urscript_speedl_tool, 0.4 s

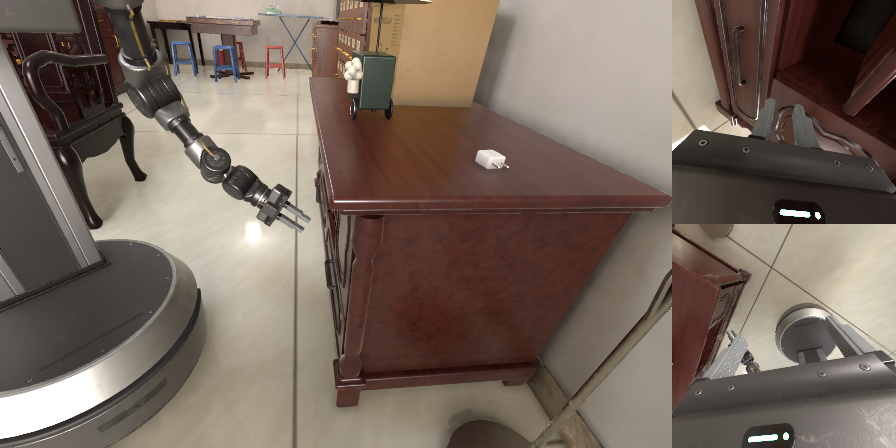R -173 -52 288, 0 100 0, -63 0 -78, 110. L -70 490 747, 85 48 -20, 50 -87 5, 26. Camera 720, 3 55 84, 100 -5 0

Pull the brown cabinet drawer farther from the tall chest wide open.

speedl(in_tool([0.000, 0.001, 0.040, 0.00, 0.00, 0.00]), a=5) # right
rq_move(0) # right
speedl(in_tool([0.006, -0.035, 0.019, 0.00, 0.00, 0.00]), a=5) # left
rq_move(194) # left
